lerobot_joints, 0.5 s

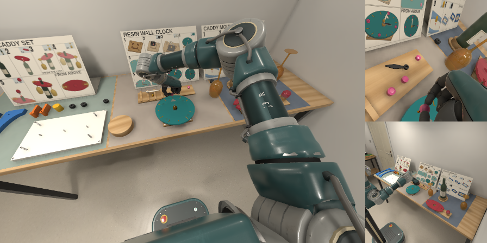R joints 106 13 -122 75 -96 91 -51, 631 -87 57, -1 0 -100, 34 -94 0, 4, tips 18 33 106, 18 59 108, 7 45 63, -10 43 56, -22 41 51. Torso joints 580. Base. Head -14 53. Camera 127 -20 493, 59 -14 -80, -24 -97 0
{"j1.pos": 106.2, "j2.pos": 12.6, "j3.pos": -121.5, "j4.pos": 75.0, "j5.pos": -96.0, "j6.pos": 91.3, "j7.pos": -51.4, "grip.pos": 4, "thumb_x.pos": 17.7, "thumb_y.pos": 33.0, "thumb_z.pos": 106.4, "index_x.pos": 18.2, "index_y.pos": 59.0, "index_z.pos": 108.2, "middle_x.pos": 6.7, "middle_y.pos": 45.1, "middle_z.pos": 62.5, "ring_x.pos": -9.9, "ring_y.pos": 43.1, "ring_z.pos": 55.9, "little_x.pos": -21.8, "little_y.pos": 41.4, "little_z.pos": 51.2, "t1.pos": 579.5, "forward.pos": 0.0, "left.pos": 0.0, "turn_left.pos": 0.0, "pan.pos": -13.7, "tilt.pos": 52.8}

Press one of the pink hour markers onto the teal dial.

{"j1.pos": 105.0, "j2.pos": 13.6, "j3.pos": -120.9, "j4.pos": 74.8, "j5.pos": -95.6, "j6.pos": 89.5, "j7.pos": -51.9, "grip.pos": 0, "thumb_x.pos": 18.5, "thumb_y.pos": 37.5, "thumb_z.pos": 103.6, "index_x.pos": 19.4, "index_y.pos": 53.1, "index_z.pos": 105.2, "middle_x.pos": 6.8, "middle_y.pos": 45.2, "middle_z.pos": 62.5, "ring_x.pos": -10.0, "ring_y.pos": 43.3, "ring_z.pos": 55.7, "little_x.pos": -21.4, "little_y.pos": 41.4, "little_z.pos": 51.2, "t1.pos": 579.5, "forward.pos": -0.1, "left.pos": 0.0, "turn_left.pos": 0.0, "pan.pos": -13.6, "tilt.pos": 52.7}
